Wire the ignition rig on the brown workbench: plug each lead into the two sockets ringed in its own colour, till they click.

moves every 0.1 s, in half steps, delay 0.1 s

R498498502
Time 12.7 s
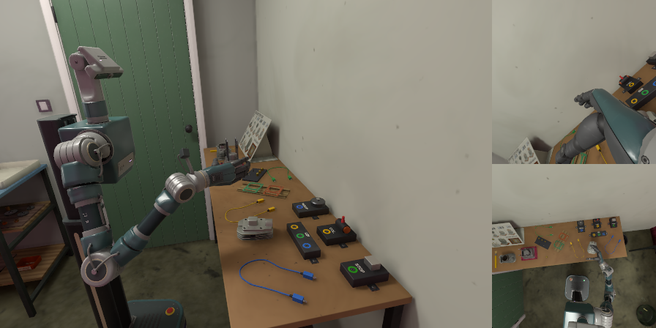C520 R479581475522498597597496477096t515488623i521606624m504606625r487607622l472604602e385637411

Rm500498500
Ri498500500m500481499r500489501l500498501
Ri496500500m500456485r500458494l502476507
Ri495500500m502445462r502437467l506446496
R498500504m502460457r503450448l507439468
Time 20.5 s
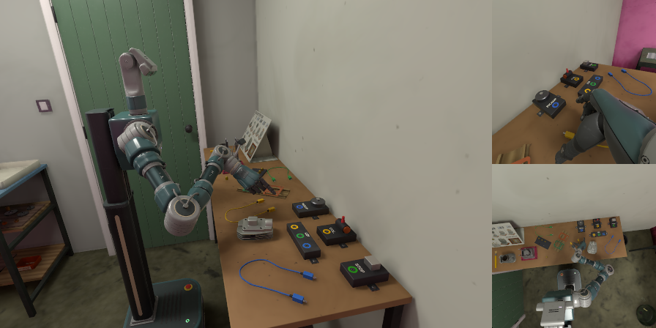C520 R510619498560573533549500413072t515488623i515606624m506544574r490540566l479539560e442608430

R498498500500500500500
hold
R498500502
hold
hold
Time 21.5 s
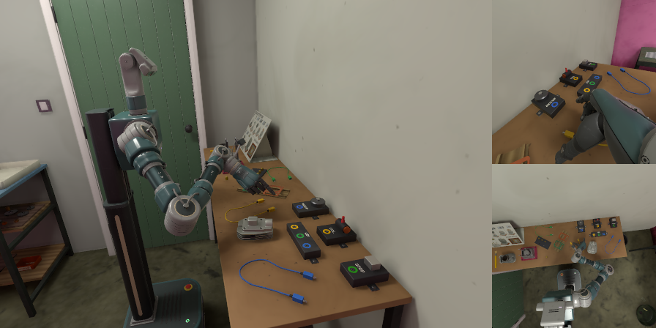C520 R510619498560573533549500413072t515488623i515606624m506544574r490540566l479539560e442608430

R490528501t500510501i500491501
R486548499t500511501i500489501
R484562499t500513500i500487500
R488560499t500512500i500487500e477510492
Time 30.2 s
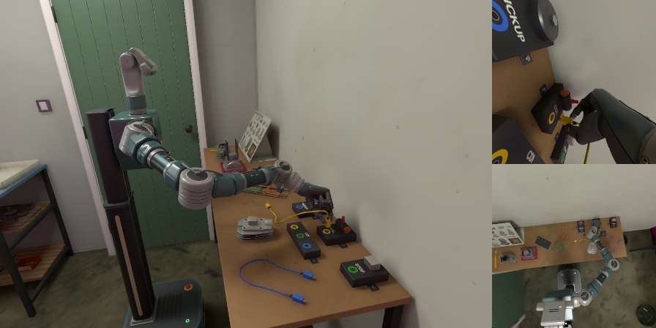C520 R560628450528568433594493532003t517534624i516559625m507545563r490543557l478541552e455585428

hold
hold
hold
hold
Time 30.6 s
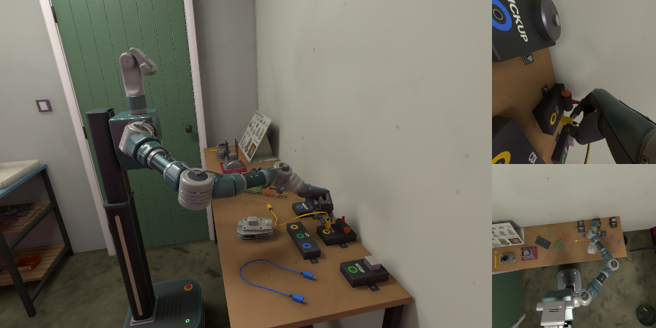C520 R560629450528568432594493532003t517534624i516559625m507545564r490543557l478541552e455585428

R498502504498500506500
R500506506497500512500
R500510506497500508500
R498510504
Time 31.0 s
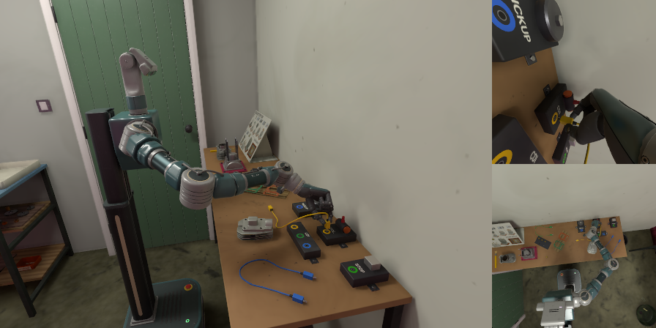C520 R560630451525569432595498532003t517534624i516559625m507545564r490543557l478541552e456585430

R496512500
R496512500
R494514500
R496514500t502508498i501493498
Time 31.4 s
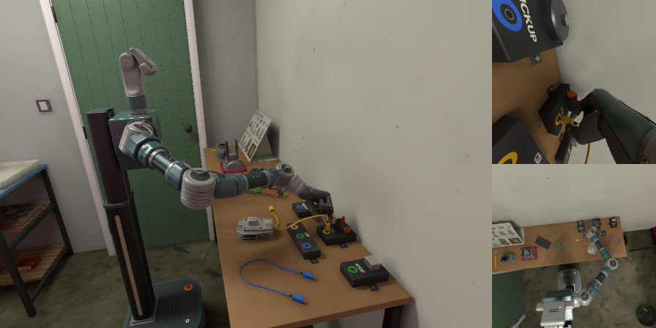C520 R560632451525568431595498532003t516534624i516559625m507545564r490543557l478541552e456586430

R496510498t502509497i501491497
Rt503511497i502490497m500500499r500500499l500500499
Rt503512496i502488496
Rt503513495i502487495
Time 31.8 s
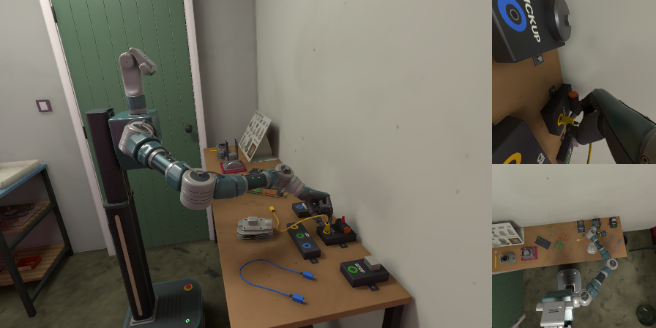C520 R560633451525568431595498532002t515535624i516559625m507545563r490543557l478541551e456586430

Rt503514495i502486495l500501500
hold
hold
hold
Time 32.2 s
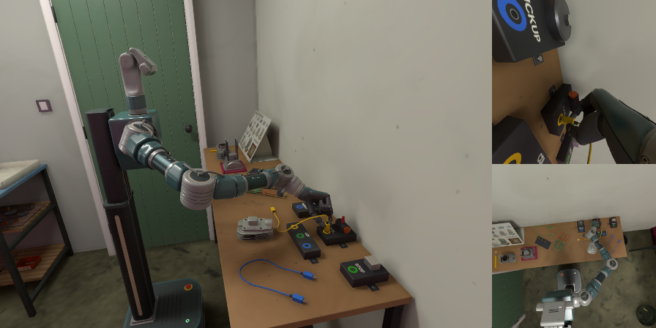C520 R560633451525568431595498532002t515536624i516559625m507545563r490543556l478542551e456586430

hold
R496512498497500510500t504516494i503483494
R496518498495500518500t505523491i504477490
R494522498495500518500t505524490i505476489
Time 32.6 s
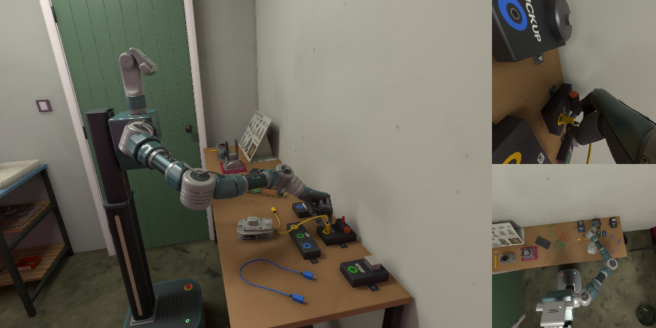C520 R560633451522568431595502533001t516536623i516559625m507545563r490543556l478542551e458586431

R492520495495500516500i504475489
R492522495495502514500
R492522495497502510500
Rt502523490i505476489
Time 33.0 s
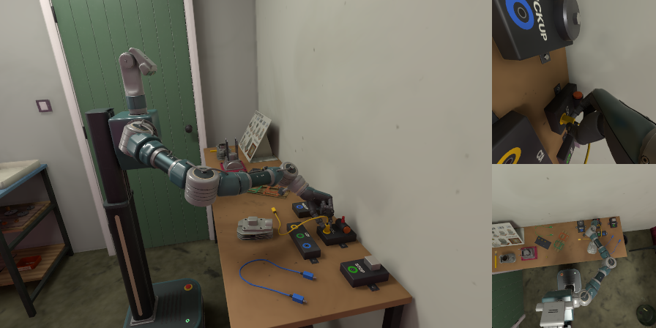C520 R560634451517567428594511532000t516536623i516559625m507545563r490543556l478542551e459585434

hold
hold
R491524493t503526489i505473488
R491528493t503527487i506472486
R491528491t504528487i506471486
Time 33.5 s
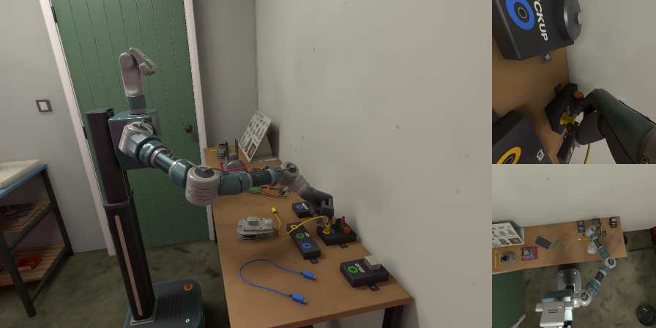C520 R560634451517568428594511532000t515537623i516559625m507545563r490543556l478542551e459586434

R491528491t504528487
hold
hold
R492516495
R496504498
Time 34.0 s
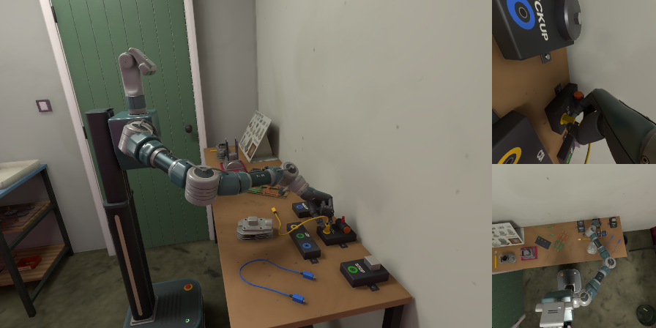C520 R560634451517568428594511532000t516537623i516559625m507545563r490543556l478542551e459586434

R498496500
R498490502
hold
R496492502t500526488i505475488
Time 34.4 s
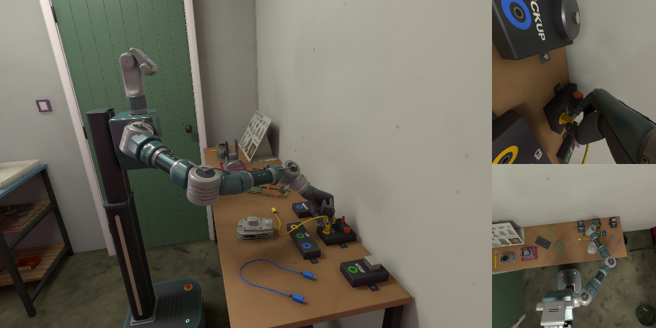C520 R560633451515568428594513532000t518536624i516559625m507545563r490543556l478542551e460585434

Rt500527487i505473487
Rt500529486i505472486
hold
hold
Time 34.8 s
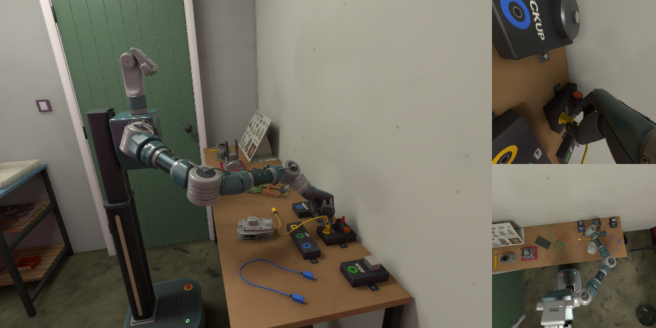C520 R560633451515568428594513532000t518537623i517559625m507545563r490543556l478542551e460585434

R496496502t500522491i503477490
R496498500t500508498i501492498
R496500500t500499500i500501500
Rt500499500i500501500
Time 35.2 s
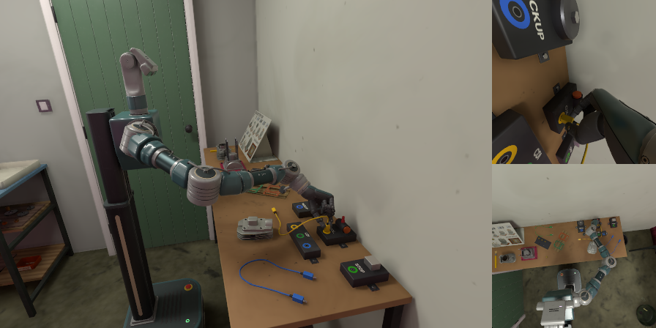C520 R560633450515568428594513532002t518536624i517561625m507545563r490543556l478542551e460585434

R498500502t500498499i500501499
Rt500501500i500499500
R497492508t500498500i500502500
R495482514t498489500i499509500m500499504r500498503l501498502
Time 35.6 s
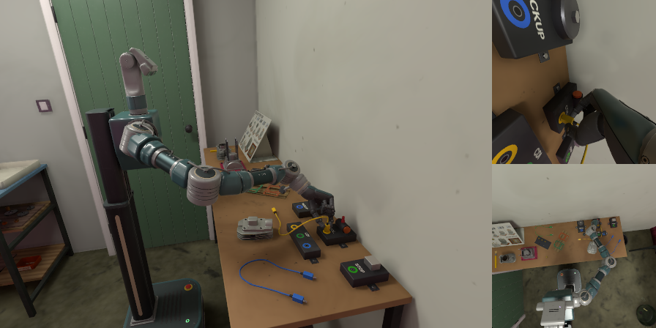C520 R560633451515568428594513532005t518534624i517562625m507545563r490543556l478542551e460585434

R494468524502502500500t497487500i498511500m500498507r500497504l500499503
R492458527504508498500t498492500i499506500m500498507r500498506l501498505
R492452521510516497500i499501500m499500506l500499504e513482509
R493452511516524495500m499501505r500499503
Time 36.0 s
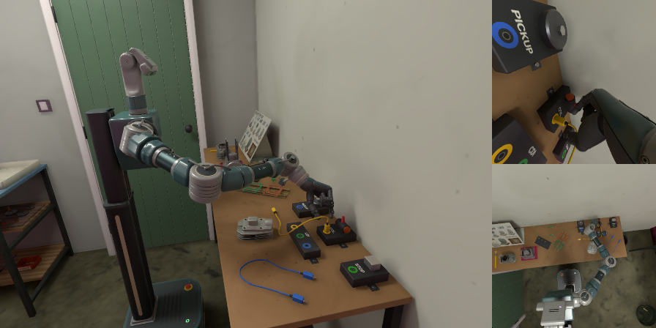C520 R559625456511571430596511527019t516523624i515571625m507542571r490540562l478540556e462582435

R494450503519530494500r500500502l500500502
R494450500519532494500t499500500r500500502
R494450498519532494500r500500502l501500502
R494450496519530492500r500500502
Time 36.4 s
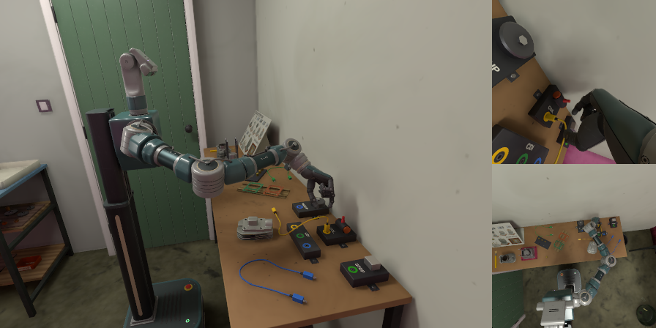C520 R558615456500580440600504505020t515523624i515571625m506543574r490540565l478540558e464579437

R493450493519530492500
R491448489519532492500
R491448487519532490500l500499501
R489450485517530487500
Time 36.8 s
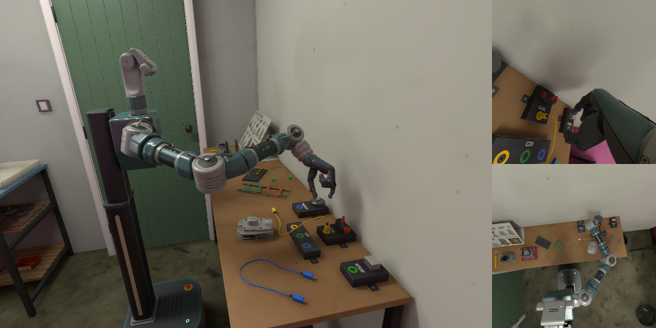C520 R556604454493588454598498481020t515523624i515571625m506543574r490540566l479539559e465576437

R484452481515530487500
R480454476515530487500
R476460470517532487500e491486483
R475466468517532487500e484488477
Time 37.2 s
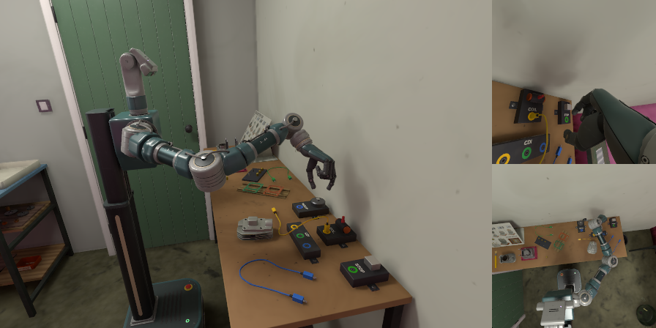C520 R552595449493594467591492458020t515523624i515571625m506543574r490540566l479539560e463573434

R471472463515530487500
R469478461513530485500
R467484459513530485500
R465490457513532485500
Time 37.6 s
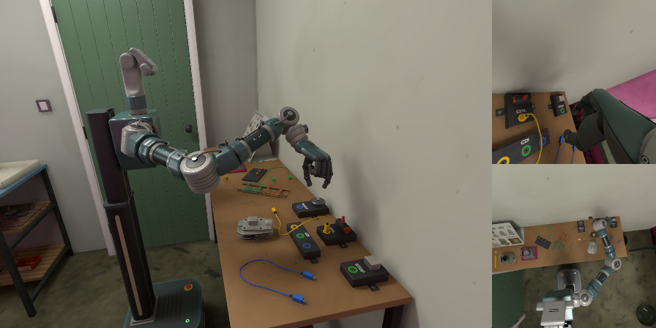C520 R546590440498598479577489438020t515523624i515571625m506543574r490540566l479539560e458573428

R464494455513532483500
R463498457511530483500
R465504457511530483500
R465510459511532483500
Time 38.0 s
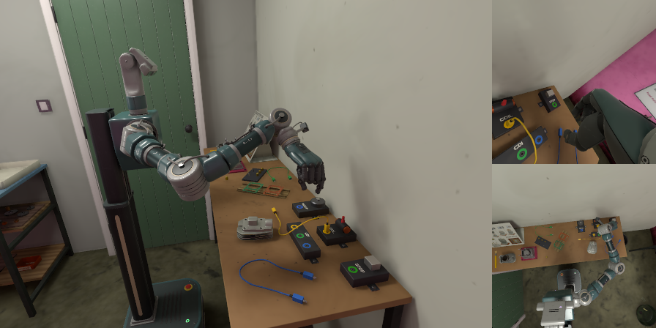C520 R539590431507599489559487420020t515523624i515571625m506543574r490540566l479539560e450574420

R467516461509532483500
R469524465507530483500
R471532467508530481500
R472536472508530481500
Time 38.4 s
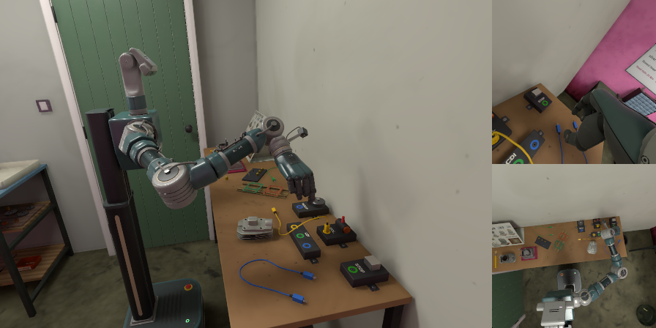C520 R533596422519598493536486408020t515523624i515571625m506543574r490540566l479539560e442577414

R476542478508530481500
R481546482508532481500e477504486
R485548487506532480500e483506491
R487548491506530478500e486514495
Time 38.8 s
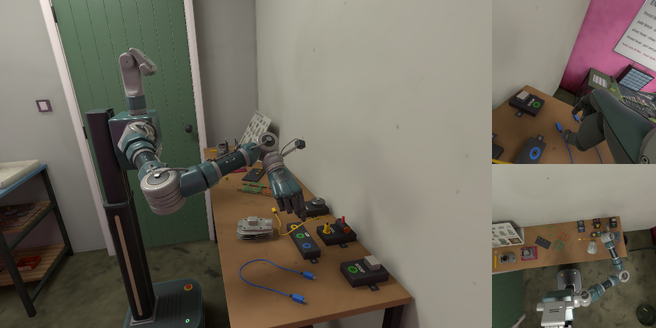C520 R530606418532594492511488401020t515523624i515571625m506543574r490540566l479539560e437578411

R487550493504530478500
R488550495504532480500
R490552497504532480500
R492552495502530478500
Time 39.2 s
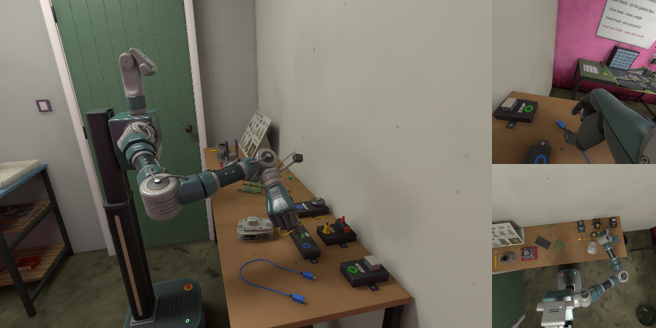C520 R529617416544589486486491401020t515523624i515571625m506543574r490540566l479539560e436583412

R492550495500530478500
R492550495500532480500
R492550495500532480500
R495548494500530478500
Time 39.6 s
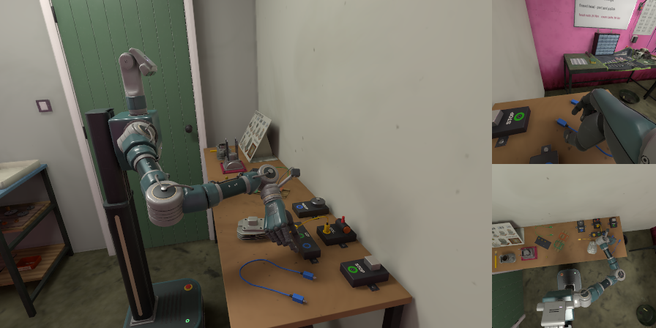C520 R528629414553581474462495407020t515523624i515571625m506543574r490540566l479539560e437590415

R499540492497526482500
R503532492497520486500
R502522494499514490500
R502516494499510492500
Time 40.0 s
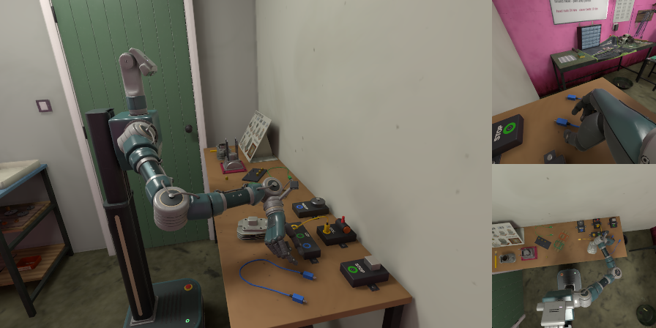C520 R529636412557574465448499415020t515523624i515571625m506543574r490540566l479539560e439596419

R502510494498506496500
R502506496
hold
hold
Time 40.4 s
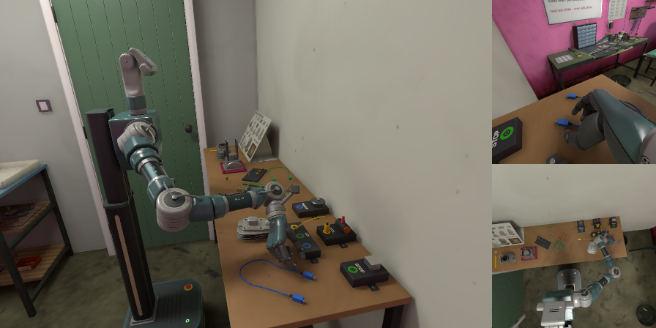C520 R530638411557573463446500416020t515523624i515571625m506543574r490540566l479539560e440597420

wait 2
R502504494500498500500t500501500i500498500
R507512487500494498500
R509518483500492498500t501507499i501493499m500500499r500501498l500501498
R509520483500490500500t500502500i500498500m500500501r500501500l500501500
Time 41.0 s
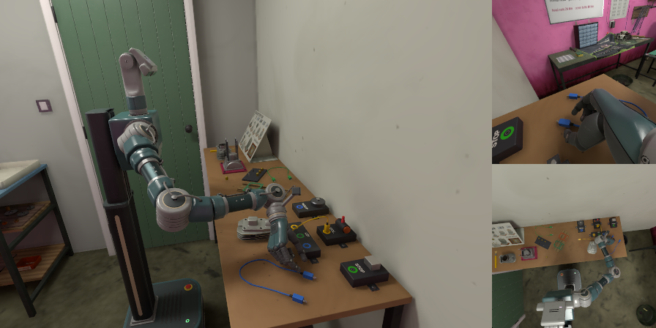C520 R531640409559573465448500415018t515524624i515570625m506543574r490540566l479539560e439597419

R505520488500492500500t500504499i500495499m500501500r500500499l500500499e496496496
R499518494t499498501i499501501m500500501r500500501l501500501
R496512498t500502500i500497499l501500500
R496510500500498500500t500509499i501491498m500500497r500500498l500500498
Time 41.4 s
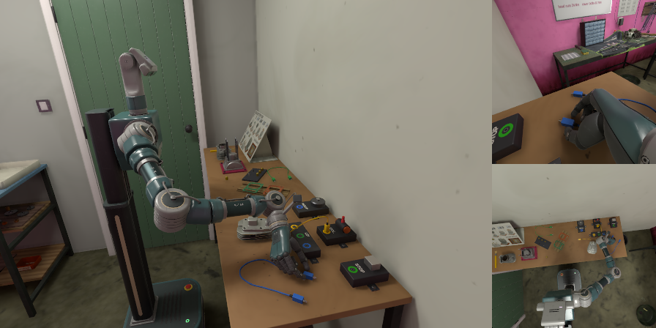C520 R532645406560573467452500412014t515527624i515567625m506543574r490540565l479539559e438597419

Rt500499500i500501500m500500501r500500501l500500501
Rm500500501r500500501l500500501
Rt498493501
Ri499504501
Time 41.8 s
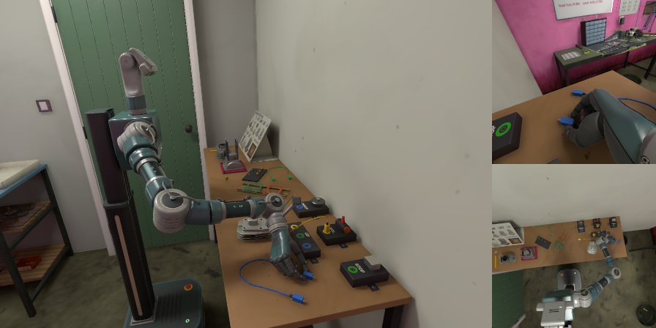C520 R532645406561573468452500412011t516529623i516565625m506543574r490540566l479539560e438597419

Rt498499501i499501501
R500498504t498503501i499498501
R500496504t499504500i500497500
Rt499505500i500494500
R498498502t499506500i500494500
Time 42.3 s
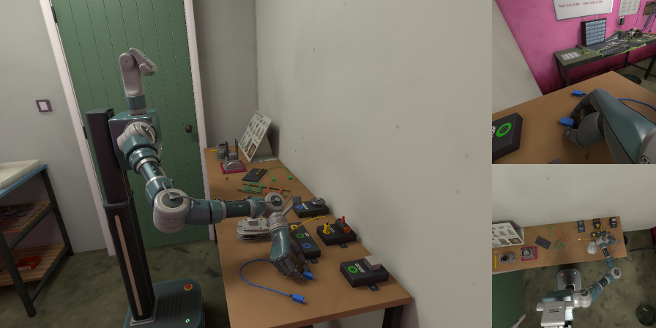C520 R532645406560573468453500412009t516530625i515564626m506543574r490540566l479539560e438597419

Ri500495500
Rt499505500i501494500
Rt500504499i501495499
Rt500511496i502489496m500500498r500500498l500500498
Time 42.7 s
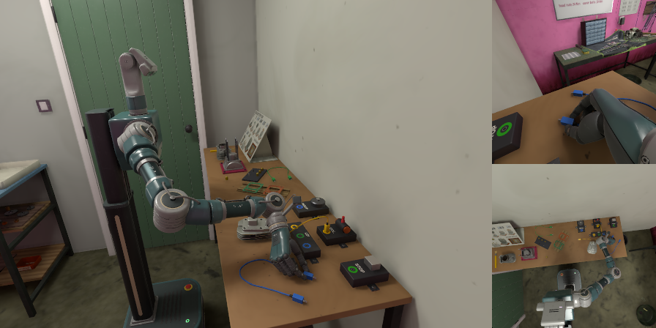C520 R532645406560573468453500412004t516533625i516559626m506543574r490540566l479539560e438597419

Rt500514495i502486495m500500497r500500497
Rt500509497i501492497m500500497r500500497l501500497
R498496502m500500497r500500497
R498484502502498502500m500500497r500500497l501501498
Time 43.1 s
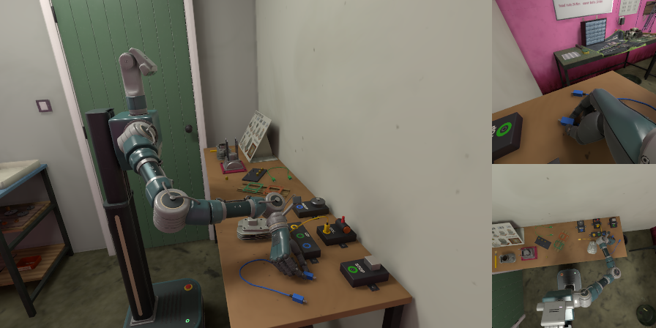C520 R532645406560573468452500412002t516534624i516558626m506543571r490540563l479539557e438597419

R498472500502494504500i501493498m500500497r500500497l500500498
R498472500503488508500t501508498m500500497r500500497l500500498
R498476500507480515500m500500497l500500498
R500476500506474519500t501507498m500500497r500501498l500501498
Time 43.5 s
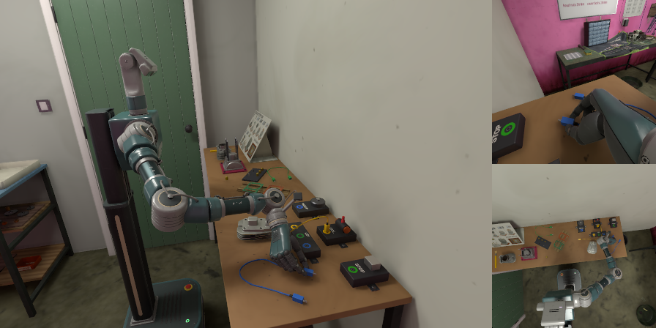C520 R532641406558577474459500409003t515534624i516558626m506544568r490540560l479540554e436593416

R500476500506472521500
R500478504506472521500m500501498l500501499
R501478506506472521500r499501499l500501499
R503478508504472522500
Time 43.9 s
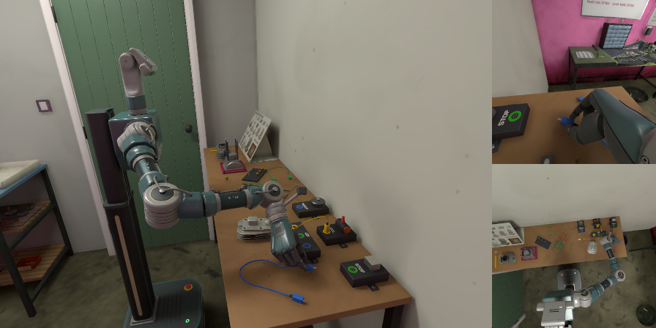C520 R532636407550586489479500402003t515534624i516558626m506544565r490541558l478541553e434588412

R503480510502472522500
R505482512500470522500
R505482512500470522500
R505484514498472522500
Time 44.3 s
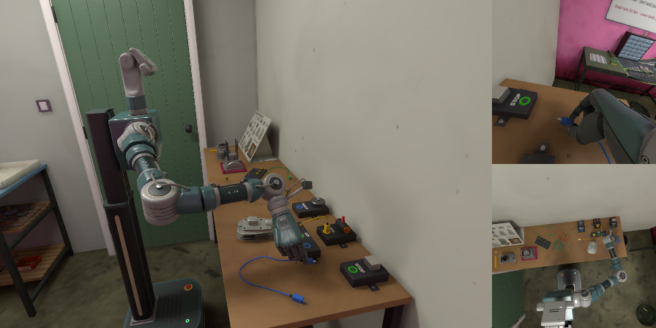C520 R533633409535594500501500400003t515534624i516558626m506545564r490542557l478542552e435585412

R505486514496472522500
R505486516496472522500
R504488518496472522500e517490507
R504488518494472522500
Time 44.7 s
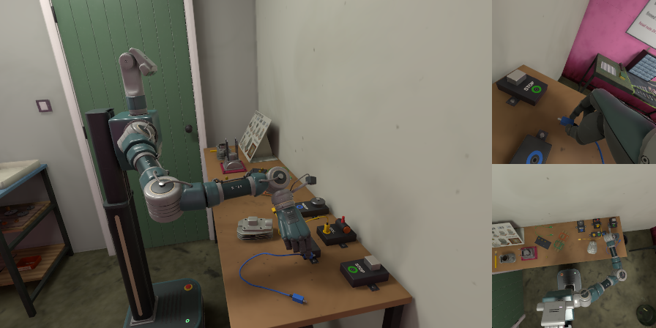C520 R534630412518598503522499402003t516534624i516558626m506545564r490542557l478542552e438583413

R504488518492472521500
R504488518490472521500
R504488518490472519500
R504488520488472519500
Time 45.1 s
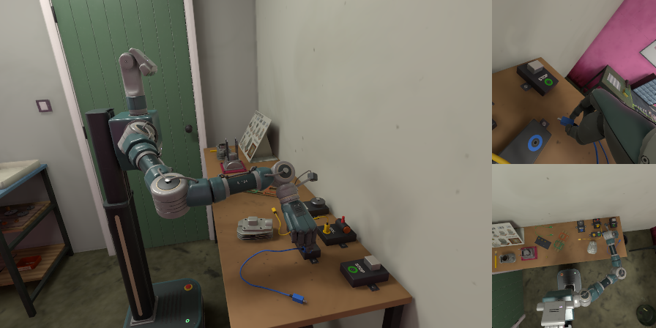C520 R535628416502600499543499410003t516534624i516558626m506545564r490542557l478542552e442583416

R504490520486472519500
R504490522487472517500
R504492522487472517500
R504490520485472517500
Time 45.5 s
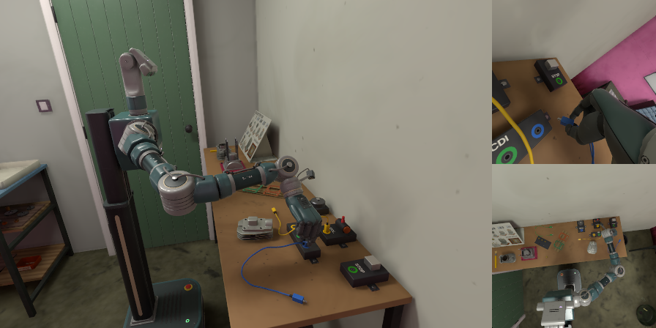C520 R536626420489599489561498421003t516534624i516558626m506545564r490542557l478542552e446582419

R504490522485472517500
R502492524485472515500
R502494522483472515500
R502494522481470512500
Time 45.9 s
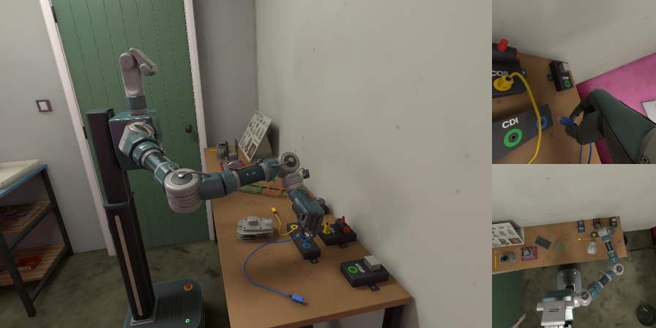C520 R537624424481594474577498436003t516534624i516558626m506545564r490542557l478542552e449582421

R504494524481470512500
R502496524481472510500
R502498524479472508500
R500500524479472508500
